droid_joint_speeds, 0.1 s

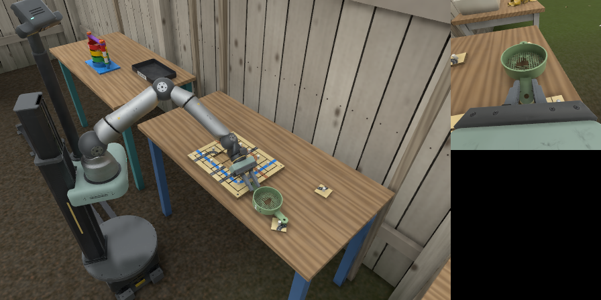R joints -18 60 -49 89 -34 21 -81, 665 -308 831, 26 -80 -54, -95 -31 0, 25. Torso joints 412. Base. Camera 294 -1167 1809, 21 74 -64, 96 -28 0

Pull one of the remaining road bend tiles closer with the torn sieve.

[0.03, -0.19, 0.06, -0.05, -0.03, 0.15, -0.13, 1.00, 0.000, 0.000, 0.000, 0.00]
